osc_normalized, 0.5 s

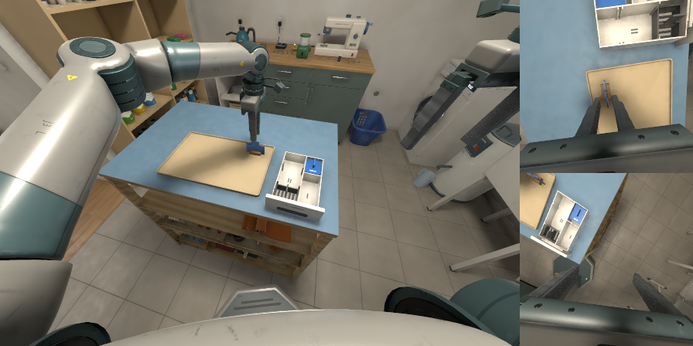R 383 -409 296, 0 0 -100, 0 -100 0, 128. L 685 -39 106, 0 0 -100, -93 36 0, 29. Camera 132 -10 528, 64 -6 -76, -9 -100 0

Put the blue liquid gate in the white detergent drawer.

[0.000, 0.000, 0.000, 0.000, 0.000, 0.000, -1.00, 0.000, -0.006, -0.169, 0.000, -0.012, 0.013, 0.55]
